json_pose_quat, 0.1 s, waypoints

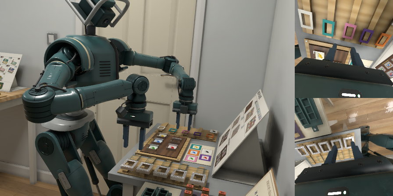R 354 -296 910, 0 -1 -100, -100 -1 0, 43. L 449 148 854, 0 0 -100, 100 -1 0, 43. Base. Camera 648 -1158 1282, -28 93 -22, 95 30 6
{"right": {"position": [0.354, -0.296, 0.910], "rotation": [0.004, 0.711, -0.703, 0.002], "gripper": 0.043}, "left": {"position": [0.449, 0.148, 0.854], "rotation": [0.001, 0.709, 0.705, 0.000], "gripper": 0.043}, "base": [0.000, 0.000, 0.000]}

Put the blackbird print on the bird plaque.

{"right": {"rotation": [0.002, 0.708, -0.706, 0.000]}, "left": {"position": [0.511, 0.200, 0.853], "rotation": [-0.006, 0.710, 0.705, 0.001]}, "base": [0.001, 0.000, 0.000]}
